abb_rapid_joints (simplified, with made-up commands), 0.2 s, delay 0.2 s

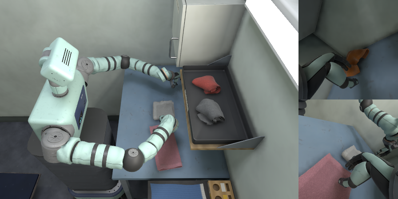R joints 88 30 -87 71 136 -55 -42, 516 40 54, 0 0 -100, -16 99 0, 35, tips 13 16 104, 18 63 105, 3 64 105. L joints 52 51 -38 87 45 -98 106, 642 366 92, 20 17 -97, -74 -62 -26, 36, tips 13 -15 104, 18 -63 105, 3 -63 105. Torso joints 226. Base. Camera 464 -589 1072, -2 63 -77, 100 0 -2
T_ROB_R: MoveAbsJ [88.2,30.2,-86.7,70.9,135.8,-55.4,-42.1], v10, fine, tool0;
T_ROB_R: g_MoveTo 35.4;
T_ROB_R: Set_thumb [12.6,15.6,104.2];
T_ROB_R: Set_index [17.7,63.5,105.1];
T_ROB_R: Set_middle [3.3,63.6,105.4];
T_ROB_L: MoveAbsJ [52.2,51.3,-38.3,86.7,44.7,-98.0,105.7], v10, fine, tool0;
T_ROB_L: g_MoveTo 35.6;
T_ROB_L: Set_thumb [12.7,-15.1,104.5];
T_ROB_L: Set_index [17.9,-63.4,105.1];
T_ROB_L: Set_middle [3.1,-63.4,104.9];
Set_torso [225.7];
Set_base [0.0,0.0,0.0];

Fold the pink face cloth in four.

T_ROB_R: MoveAbsJ [85.5,26.7,-86.7,67.0,134.1,-54.3,-44.0], v80, fine, tool0;
T_ROB_R: g_MoveTo 35.3;
T_ROB_R: Set_thumb [12.5,15.6,104.3];
T_ROB_R: Set_index [17.7,63.2,105.2];
T_ROB_R: Set_middle [3.6,62.8,104.8];
T_ROB_L: g_MoveTo 35.4;
T_ROB_L: Set_thumb [12.9,-15.0,104.5];
T_ROB_L: Set_middle [3.2,-63.4,104.9];
Set_base [-0.1,0.0,0.0];
